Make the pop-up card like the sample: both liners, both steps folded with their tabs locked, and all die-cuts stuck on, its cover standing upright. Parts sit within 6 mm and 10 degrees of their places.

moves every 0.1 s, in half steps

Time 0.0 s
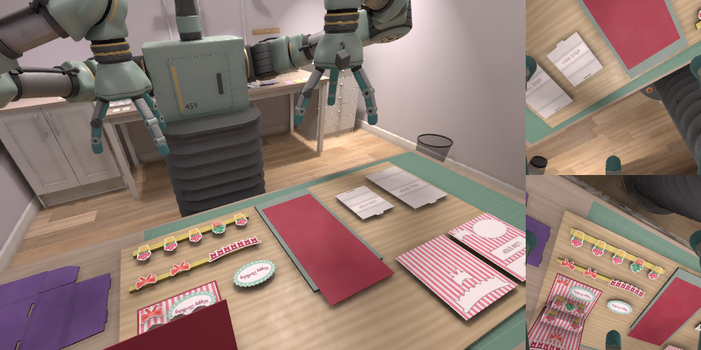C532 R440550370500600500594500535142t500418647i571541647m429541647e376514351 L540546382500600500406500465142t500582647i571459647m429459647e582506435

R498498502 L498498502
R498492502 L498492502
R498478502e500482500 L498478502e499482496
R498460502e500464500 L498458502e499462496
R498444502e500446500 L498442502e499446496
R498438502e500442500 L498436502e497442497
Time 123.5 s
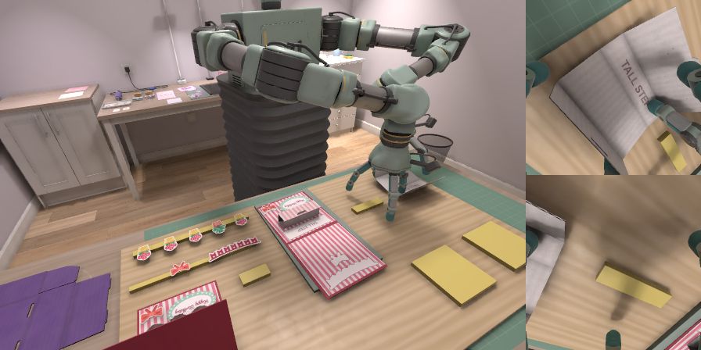C532 R576605385495600497409494458142t500419647i570540647m430540646e513524378 L601600409517591462538458418126t500571647i561464647m439462646e644526472

L504476470504500501500
L503480469511500504500m500505501
L504484464518498506500
L503490460523498509500m498510502
L501496467527498512500m499507501
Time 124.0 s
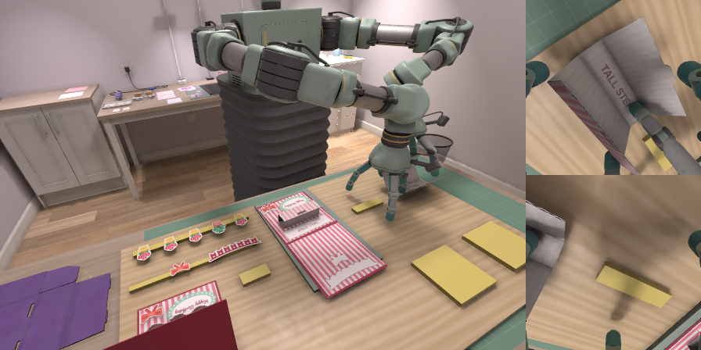C532 R576605385495600497409494458142t500419647i570540647m430540646e513524378 L602597403514595471539468414126t500571647i561464647m439464647e642523467

L500498471530498516500
L501500479535498517500
L501504485535500517500
L500506492528500514500m501500500
L498508498521500510500
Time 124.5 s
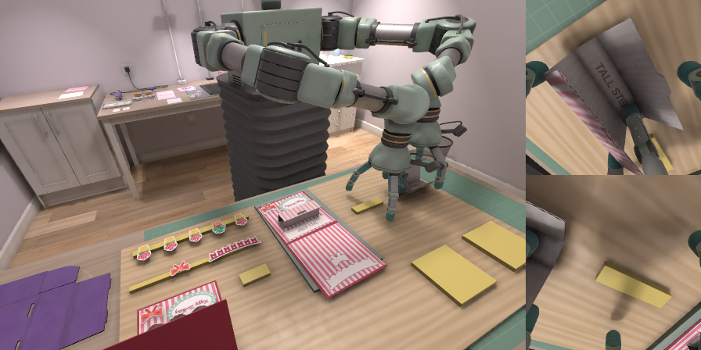C532 R576605385495600497410494458142t500419647i570540647m430540646e513524378 L602598399502600495542495409125t500571647i561464647m439468647e638521459

L494504510512500506500m500499500
L490500519
Rt500502500 L488496521m500498499
L489496517
L494496510
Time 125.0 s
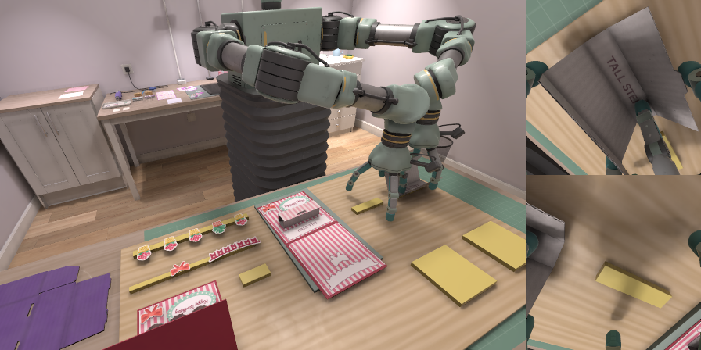C532 R576605385495600497409494458142t500419646i570540647m430540646e513524378 L600599402500600500542500409125t500571647i561464647m439466647e638522459

hold
hold
hold
Rt500502501
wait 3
Rt500502501 L497496503t500491500i493504500m508505500
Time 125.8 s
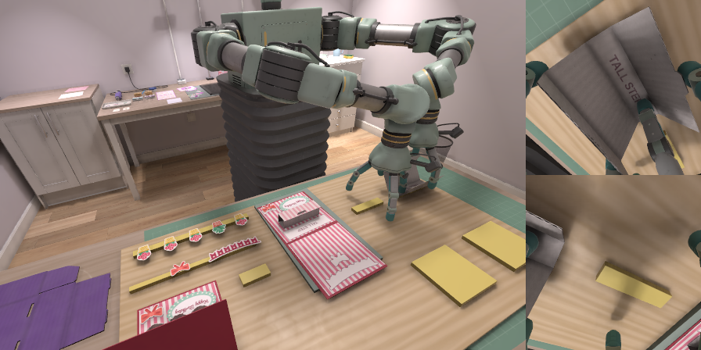C532 R576605385495600497409494458142t500419646i570540647m430540646e513524378 L600599402500600500542500409125t500571647i561465647m439465646e638522459

R494498501 L495496505t500488500i490506500m512506500
R490492500 L495496505t500489500i490506500m512506500
R482486500t500502501 L495498505t500494500i490506500m511506500
R458482487 L495498505t500496500i490506500m511507500
R437484475t500499500 L493498506t500496500i490506500m511507501
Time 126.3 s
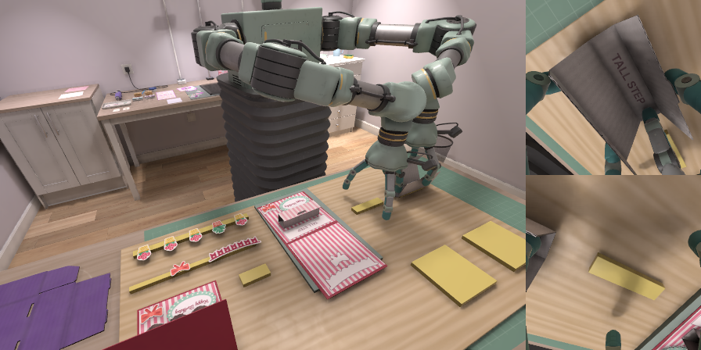C532 R572604384494600496409493458142t500421647i570540647m430540646e510523376 L600599403500600500542500409090t500557647i545474647m457475646e638521459

R432482472 Lt500493500i490506500m510507500
R444478480 L495496505t500491500i490506500m510506500
R467462491 L497496503t500491500i490506500m510506500
R484446500 L500498502t500489500i489506500m510506500
R493424506 L500498498t500488500i490506500m504503500
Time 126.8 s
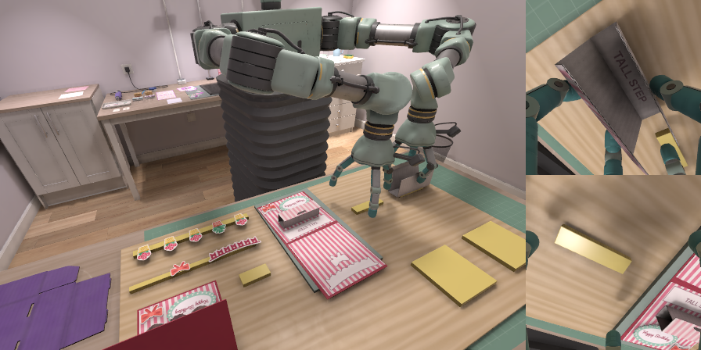C532 R563596380494600497409493458142t500420647i570540647m430540646e500517371 L600598404500600500542500409058t500544647i530483647m471483647e638521460

R495412507 L502498498t500488500i495503500m505503500
R495414507 Lt500499500i499501500m502501500
R495430505 L500496498t500498499i494504498m508504498
R495456503 L499496496t500494497i488507495m513507495
Lt500489496i485509493m515509493
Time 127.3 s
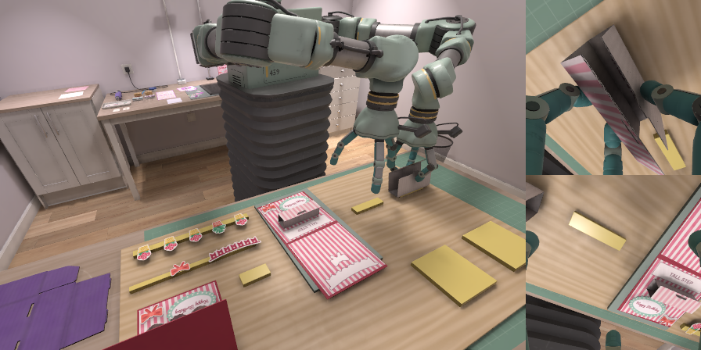C532 R562582381494600496409493458142t500420647i570540647m430540646e499506371 L600598403500600500542500409036t500534645i520489644m482489644e638521459

L499498496
L500498498t500490498i490506497m509506497
L500498498m506504499
R501498504 L500496498t500494500m505503500
R519498510 L500496498t500498501i499500502m501501502
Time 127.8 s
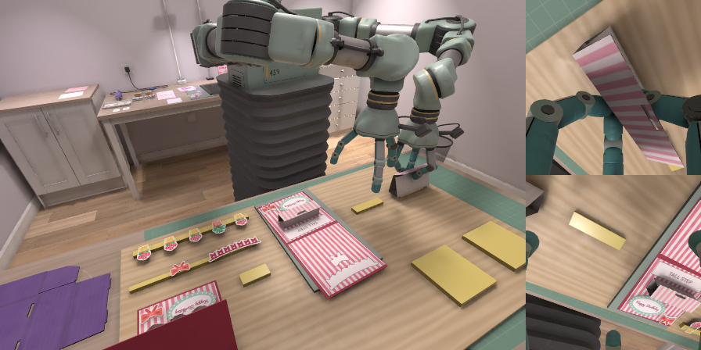C532 R563582381494600497409493458142t500420647i570540647m430540646e499506371 L600599402500600500542500409011t500523643i508495640m493496640e638522459

R537500520 L499496496t500500502i502499503m498499503
R553502525 Lt500501502i503498503m497498503
R553502525 L502498498t500501501i503498502
R537500518 L502498498t500501501i503499502m497499502
L501498496t500501501i503499502
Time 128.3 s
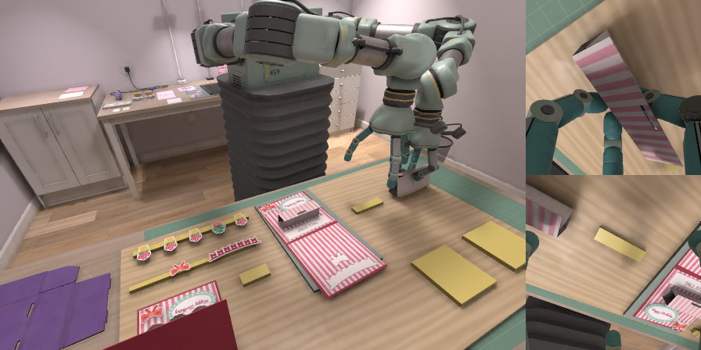C532 R573582386493600497409493458142t500420647i570540647m430540646e508507376 L601598401500600500542500409018t500524646i512493644m489493644e637521458

L499498496t500501501m497499502
L499498494
hold
Li501500501
hold
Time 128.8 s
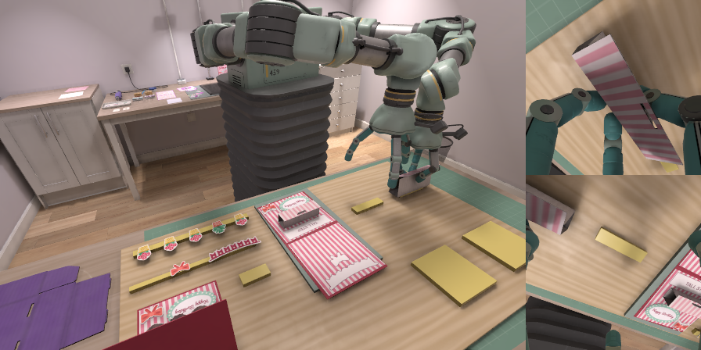C532 R573582386494600497409493458142t500420647i570540647m430540646e509507376 L601599400500600500542500409021t500526646i514492646m487492646e637521458

Li501500501
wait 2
R498506498 Lt500501500i501499500m498499501
R499514496 L497496503t500503500i506496500m493496501
R501522494 Lt500505500i512493500m487493501
R501524494 Lt500505500i512493500m487493500
R501522494 L498496500
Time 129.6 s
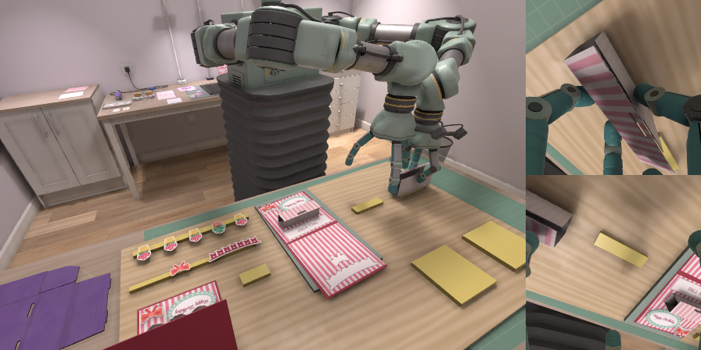C532 R573586385494600497409493458142t500420647i570540647m430540646e509509376 L601598400500600500542500409040t500531646i523486646m477486647e637521458

R499520494
R499518496
R500516498
R500510498500500500500
R500506498
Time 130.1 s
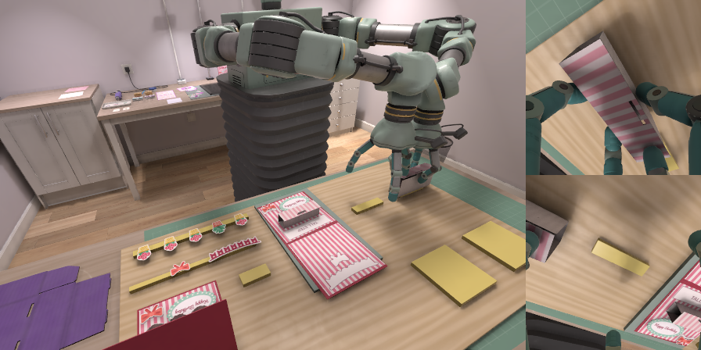C532 R574590384494600497409493458142t500420647i570540647m430540646e510512376 L601598400500600500542500409048t500532647i527484646m472484646e637521458

R498502498
Rt500500499
hold
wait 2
Lt500498500i498502500m502502500
Rt500500501 Lt500494499i493505498m508505498
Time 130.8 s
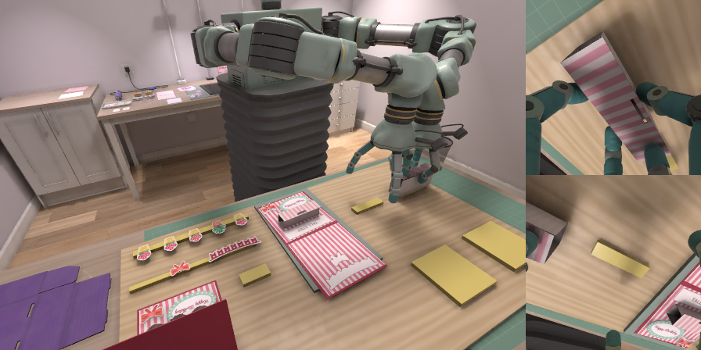C532 R574590383494600497409493458142t500419646i570540647m430540646e510513376 L601598400500600500542500409048t500532647i527484646m473484646e637521458

Lt500489496i487508495m513508495
R498500500 Lt500490497i490506496m511506496
Lt500497499i500501500m501501500
R497502503 Lt500499500i505499502m495499502
R497504503 Lt500499500i506499502m494499502
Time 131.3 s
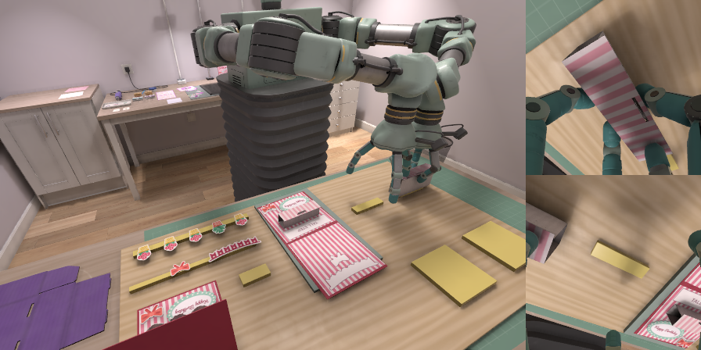C532 R574591383494600497409493458142t500419647i570540647m430540646e510513376 L601598400500600500542500409037t500530646i521486645m480487645e637521458

Lt500500499i505500501m494500501
R497502503 Lt500501500i503500500m496500500
R497502503 L498498500i502499500m498499500
L498500500t500498500i499501500m502501500
R496504501t500501500 Lt500493498i493504498m507504498
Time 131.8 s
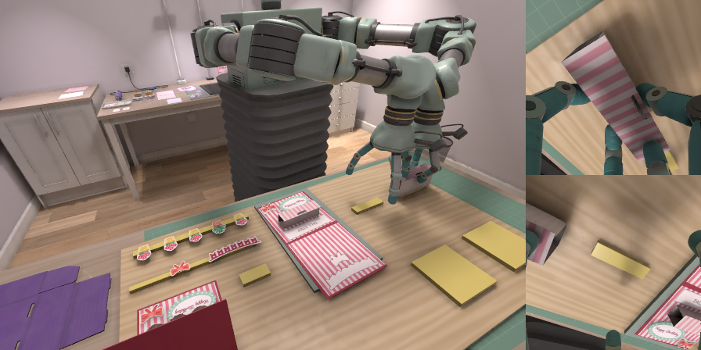C532 R574591383494600497409493458142t500419647i570540647m430540646e510513376 L601598400500600500542500409043t500531646i525485646m475485646e637521458

R498504500500500502500 Lt500492498i491505497m509505497
Li493504498m507504498
R498504502 Lt500496499i499503499m501503499
Lt500497500i502502501m498502501
R497500503 Lt500498500i504501501m496501501
R496494501 Lt500498500i504501501m496501501
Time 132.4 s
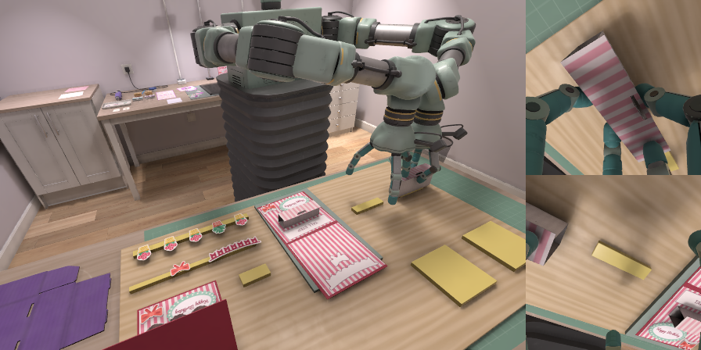C532 R574592383495600498409494458142t500419646i570540647m430540646e510514376 L601599400500600500542500409038t500530646i522486645m478486646e637522458

R496484501 Lt500499500
R496470501 Li503500501m497500501
R497466503
hold
Lt500499500
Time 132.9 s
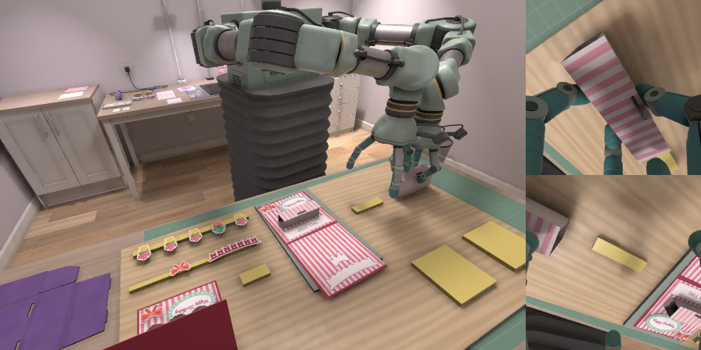C532 R574587384493600497409493458142t500420647i570540647m430540646e510510376 L601599400500600500542500409042t500530647i525485646m475486647e637522458

R498496500
hold
Li501500500
R496490501 Lt500500499
R496478501 Lt500501500i499500500m501500500
R496474501 Lt500502500i501499500m499499500
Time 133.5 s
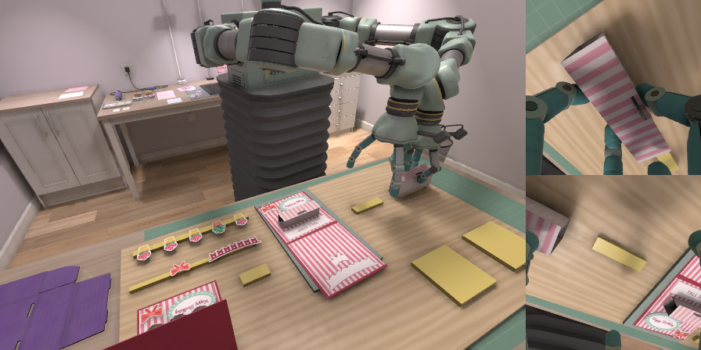C532 R574586383493600497409493458142t500420647i570540647m430540646e510509376 L601599400500600500542500409043t500531646i525485646m475485647e637522458

Lt500503500i503499500m497498500
Lt500504500i504498500m495498500
R498496500 Lt500509500i508496500m491495500
L496484501t500507500i507496500
L496462501t500504500
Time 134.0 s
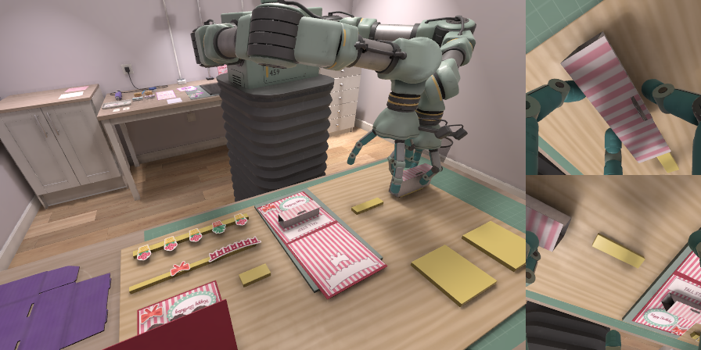C532 R574584383493600497409493458142t500420647i570540647m430540646e510508376 L601598400500600500542500409060t500539647i532481647m468481647e637521458

L496442501
L498436502m499500500
L498446502
L498468502
hold
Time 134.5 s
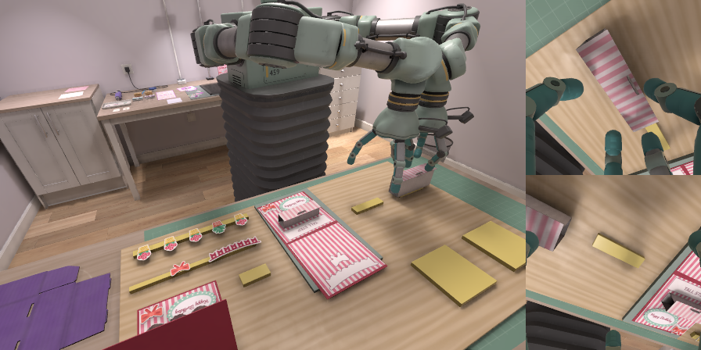C532 R574584383493600497409493458142t500420647i570540647m430540646e510508376 L601588400500600500542500409063t500540647i534480647m466480647e638515459

hold
hold
R483498496500508498500t500508500i493496500m508495500 L492478502498502500500t500492500i493504500m508504500
R467498489500516498500t500512500i490494500m511494500e469510482 L486462501494510501500t500488500i490506500m511506500
R443496476500530498500t500511500i490495500m510494500e451512472 L465458500481534506500t500488500i490506500m511506500
R427496469500538500500t500507500i491495500m510494500 L443468501466560512500t500488500i490506500m511506500e517500531
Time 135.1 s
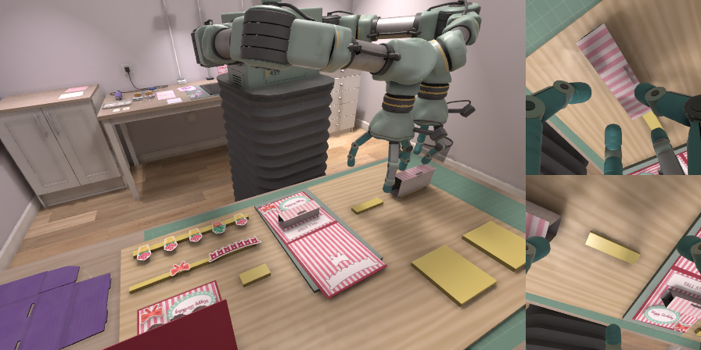C532 R570584382494600498406493466122t500431647i560535647m440534647e505509374 L599583400498600496535497407043t500529647i526485647m475485647e638512460

R413498460498548498500t500505500i491495500m511494500 L426480500456578516500t500488500i490506500m511506500
R402498459498552498500t500505500i491495500m511494500 L422482501453586517500t500496499i497502499m502502499
R395500461498556498500t500506500i491495500m510494500 L422484499451588517500t500493497i491505496m509506496
R392502465500558500500t500507500i491495500m510494500 L422484499451588517500t500497500i497502500m504502500
R389504472500558500500t500508500i491495500m510494498 L420486498451588517500m503501501
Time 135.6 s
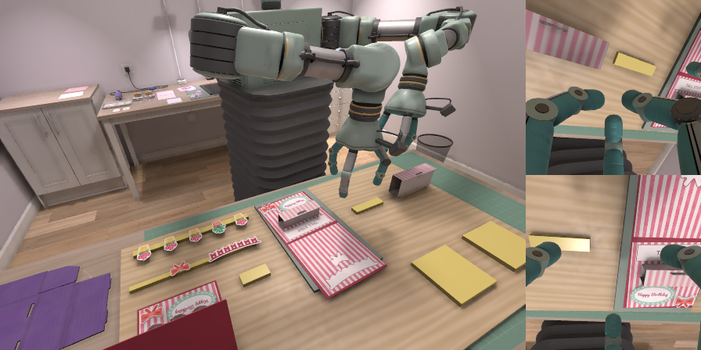C532 R549584373494600499400494505094t500440647i547527647m456525647e484510367 L582579399474592470477464410017t500517645i515491645m486492645e643518469

R386506479500558500500t500508499i490494498m510494494 L421486497451588517500i499501502
R386508487498556498500t500509499i490494494m510494490 L423486497451586517500t500494498i492504497m508505496
R386510493498556498500t500509500i490494490m508496491 L428486498455582517500t500499500i499501500m500501500
R386510495498556498500t500511496i490494488 L438488498462568515500
R386508495500558500500t500512492i496498494m503498495 L452490497470552511500m496498502
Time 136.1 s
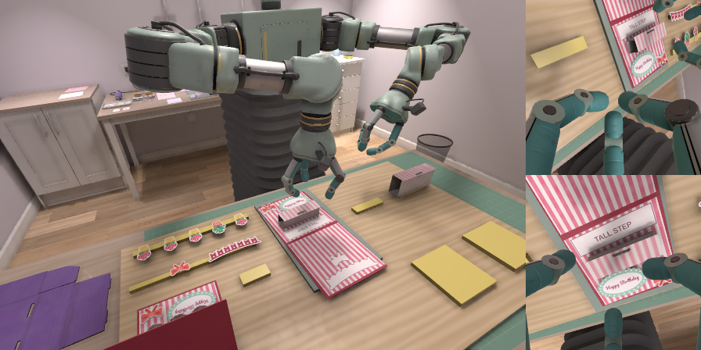C532 R524586370495600500412496547060t500455646i530518637m470517636e458513365 L565576398442575468439434456013t500515646i513493646m488493646e644527472

R388508493500558500500t500512489i497498496 L473494498481530506500i501499501
R388510493498558500500t500509493i498499498m502498498 L488496501
R389510489498556500500t500508499i491495494m508495496 L497496503498504500500
R388510487498556500500t500499500i500500499m500501500
R391508480498556498500t500500497i501501501m499501501
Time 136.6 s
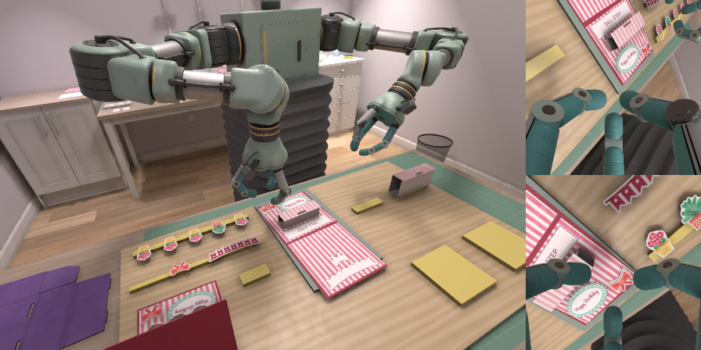C532 R499589368496600501441497580041t500469637i524514631m476513631e432517370 L562575398436571470436429470015t500516646i514492647m486492647e643530471

R390510476498558498500t500498498i504502502m496502502
R393510471498558498500t500500498
R394510467500556500500t500500499m499501500
R394508467500556500500
R394508467498556500500t500500499
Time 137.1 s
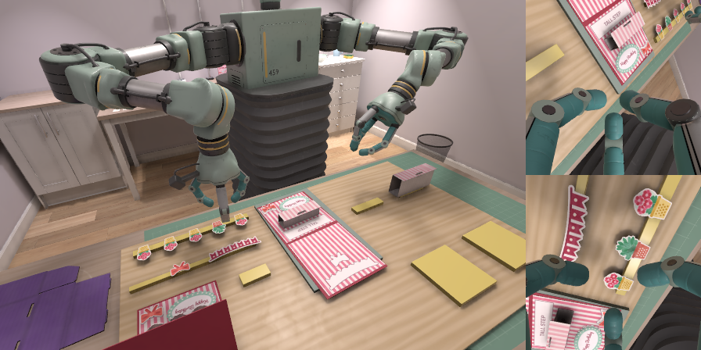C532 R475592361498600502481498598047t500468633i527516633m473516633e411519382 L562575398436571470436429470015t500516646i514492647m486492647e643530471

R394508467498556498500
R394508467498556498500
R394508467498556498500
R394508467498556500500
R394510467498556500500 L500498502
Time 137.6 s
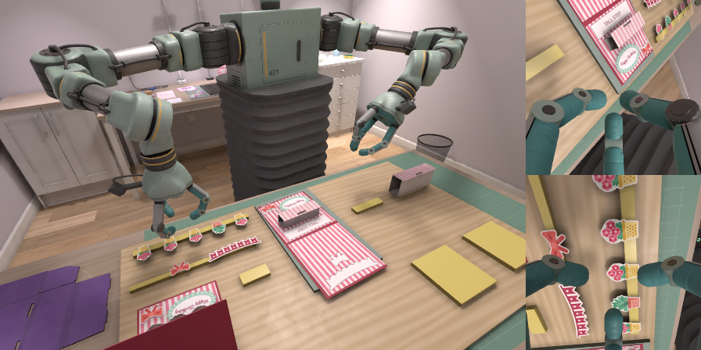C532 R451594354500600501524499597047t500468633i527516633m473516633e397520395 L562575398436571470436429470015t500516646i514492647m486492647e643530471

R398510468498556500500
R407512472498550498500
R423518477498542500500
R450524487498528500500
R478530495
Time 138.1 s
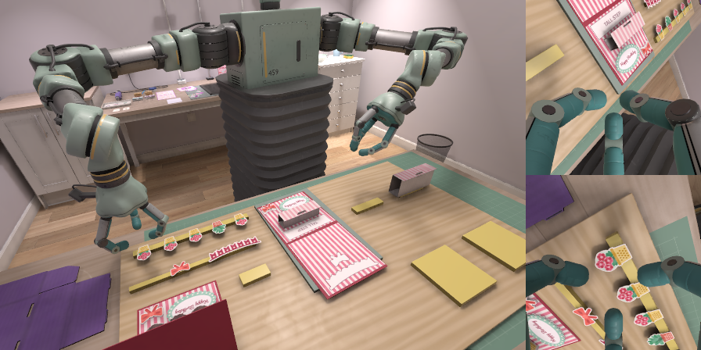C532 R432598347500600501556499583047t500468633i527516633m473516633e391520402 L561575398436571470436430470015t500516646i514492647m486492647e643530471

R494522501
hold
hold
hold
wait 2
R503496503 L501498504
